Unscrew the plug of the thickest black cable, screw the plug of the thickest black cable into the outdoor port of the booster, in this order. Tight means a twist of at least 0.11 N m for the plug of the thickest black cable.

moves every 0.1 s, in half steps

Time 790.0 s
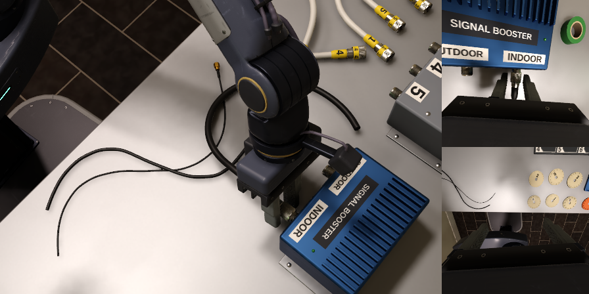C567 R402623276500600500441500419110e326558294 L503688302506595468434479427030e463595379

L503498505554500452500
L503498505552498453500
L503500505554498452500
L503498505554500452500
L503496505556500451500
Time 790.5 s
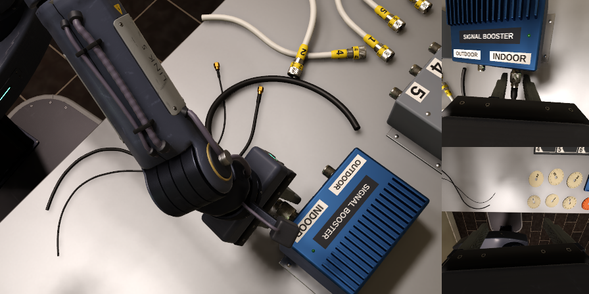C567 R402623275500600500441500419110e326558294 L505687303547587514440544433030e442590350

L503496505555500450500
L502496504551500454500
L502496504546500459500
L500496504536498468500e467562449
L499498503523500479470
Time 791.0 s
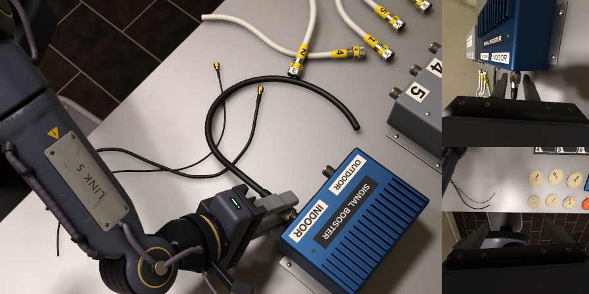C567 R402623275500600500441500419110e326558294 L505686303573553543463584459030e426605328

L500498504511500490500
L500500504504500496500
hold
L499500503
hold
L499500503498500501500
L499500503496500504500
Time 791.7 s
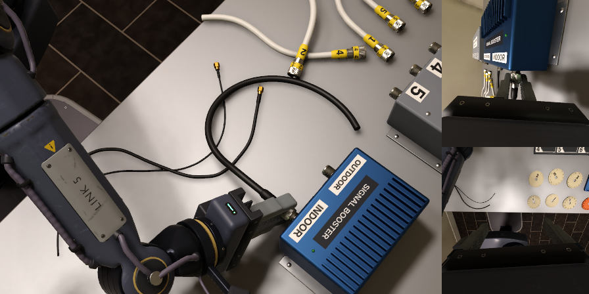C567 R402623275500600500441500419110e326558294 L506686303575549545466586462019e425608326

L499500503489500510500
L498502501480500517500
L496502502471500526500
L496504502464500532500
L496504502460500536500
